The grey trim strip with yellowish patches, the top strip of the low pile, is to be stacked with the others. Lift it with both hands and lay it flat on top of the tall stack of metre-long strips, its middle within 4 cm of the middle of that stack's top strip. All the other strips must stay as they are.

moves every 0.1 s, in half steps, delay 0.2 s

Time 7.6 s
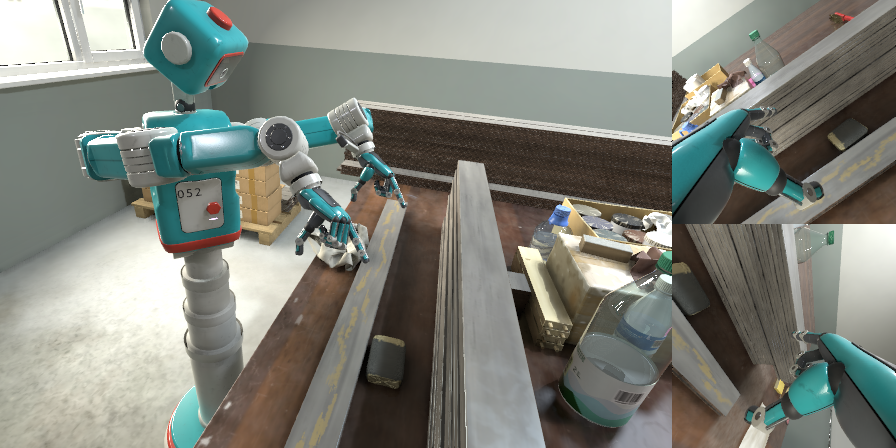C529 R501571352490590457596497472053t510493579i516583575m504529549r494527544l486526540e434548379 L522571398487591460404499528054t510507579i515417575m504471549r493474544l485474540e512554469

hold
hold
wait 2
Le496480501
hold
Le492472503
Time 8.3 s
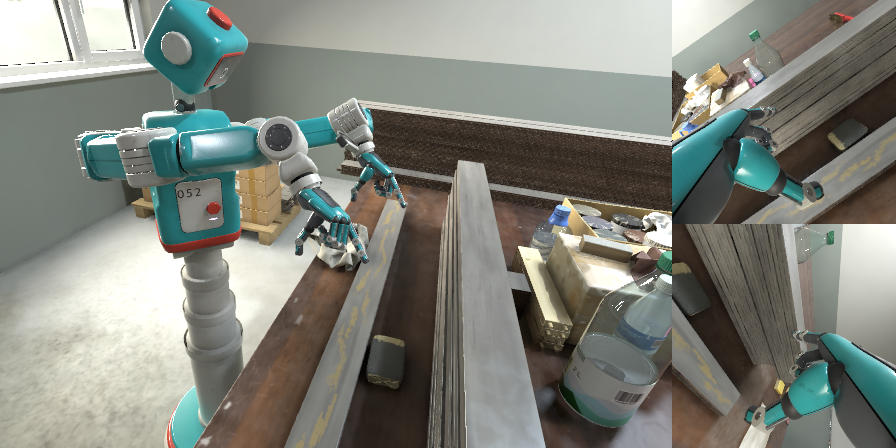C529 R501571352490590457596497472053t510493579i516583575m504529549r494527544l486526540e434548379 L522571398487591459404499528054t510507579i515417575m504471549r493474544l485474540e512555469

Le489464502
L497498502e485454503
Le481446503
L497498502e477442501
Le479450497
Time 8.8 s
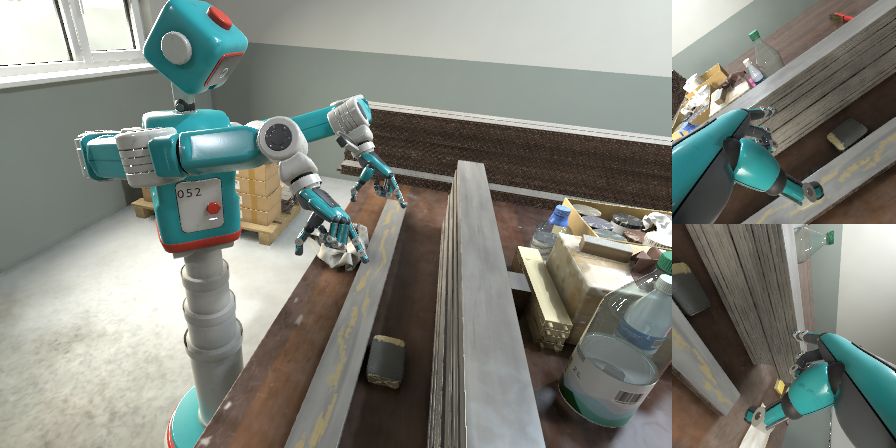C529 R501571352490590457596497472053t510493579i516583575m504529549r494527544l486526540e434548379 L522571398487591460404499528054t510507579i515417575m504471549r493474544l485474540e510547471

hold
hold
hold
R495502503 L498500504
R494510502e505510504 L497508502e504514495
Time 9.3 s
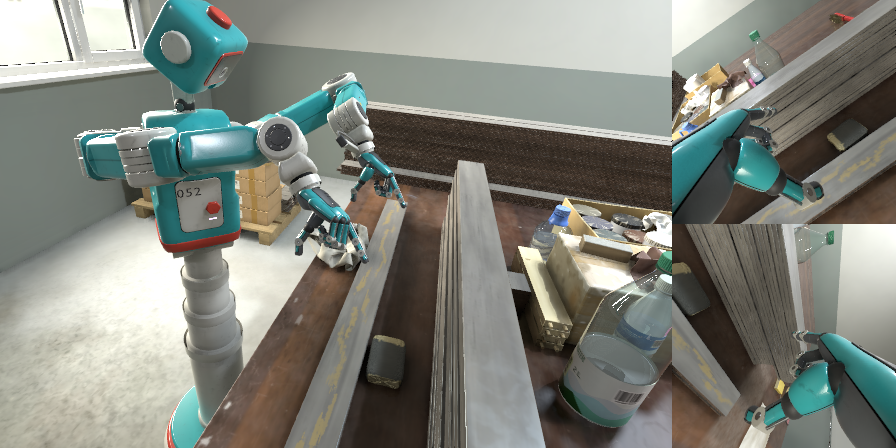C529 R501571352490590457596497472053t510493579i516583575m504529549r494527544l486526540e434548379 L522571398487590459404499528054t510507579i515417575m504471549r493474544l485474540e505537472

R494522502e505522504 L497522502e507530496
R496532501e506534501 L497534502e508546494
R496542501e503540498 L497542502e509554496
R494554502e500544493 L497552502e511560495
R492550503e501542494 L497548502e508556494
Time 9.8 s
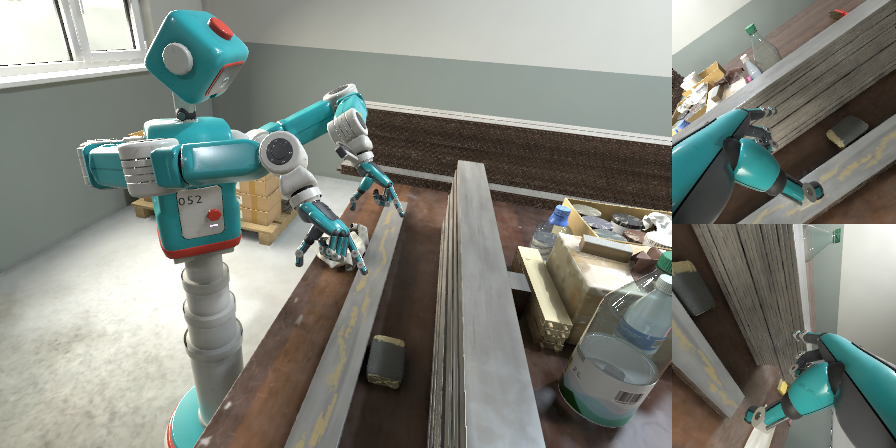C529 R501577352490590457596497472053t510493579i516583575m504529549r494527544l486526540e434552379 L522577398487591460404499528054t510507579i515417575m504471549r493474544l485474540e506543472

R494544502e502544496 L497544502502500499500e508554494
R495538503e506542498 L497540502e507550496
R495540503e505542497 L497540502e507550496
R494538502e503540498 L497536502e505548497
R494542502e505542497 L497540502e505552497
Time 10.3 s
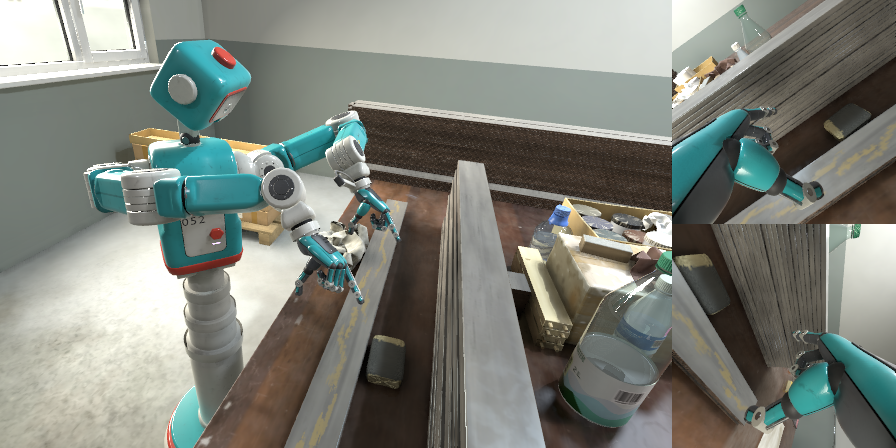C529 R501589352490590457596497472053t510493579i516583575m504529549r494527544l486526540e434562376 L522590398487591460404499528054t510507579i515417575m504471549r493474544l485474540e508558471

R494546502500500500500e505546497 L497546502e507558496
R497546502e504548495 L498546504e508560497
R497538502e505542497 L498538504e505552497
R495538503e504540495 L497538502e505550497
R494538502e504540495 L497538502e505550497
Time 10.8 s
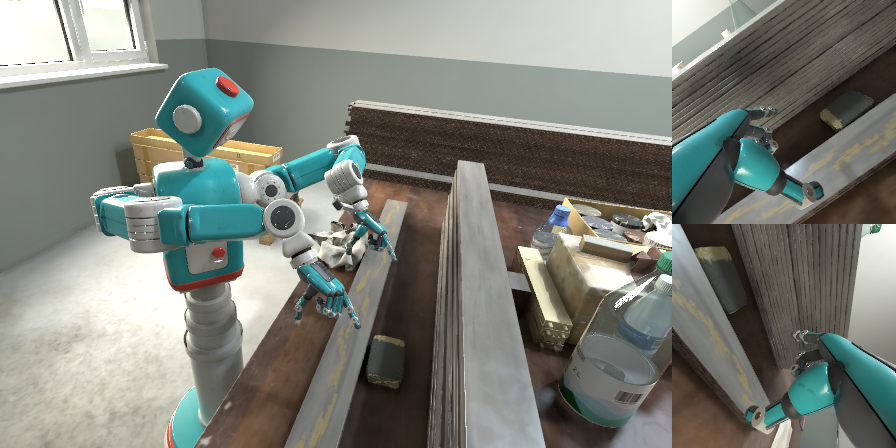C529 R501601352490590457596497472053t510493579i516583575m504529549r494527544l486526540e433573374 L522601398487591460404499528054t510507579i515417575m504471549r493474544l485474540e509573471

R494538502e504540495 L498538504e505552497
R495534503e503538498 L498534504e505552497
R495524503e504534499 L495526503e504546495
L496512505e503530498
hold
